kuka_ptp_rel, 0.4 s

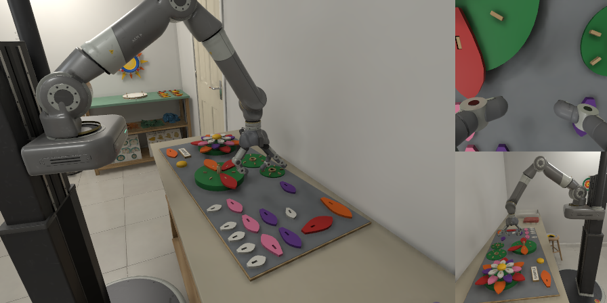R joints -14 49 0 98 -15 38 -4, 616 124 84, 2 -4 -100, 98 22 1, 54, tips 0 -40 163, 30 125 157, 0 38 165, -30 119 162. Torso joints 861. Base. Camera 362 -762 563, 15 91 -39, 98 -18 -3

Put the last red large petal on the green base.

PTP_REL {A1 17.36, A2 3.15, A3 9.77, A4 -5.89, A5 -9.05, A6 4.57, A7 -36.44}
SET_ring({ring_x 0.0, ring_y 3.0, ring_z -1.7})
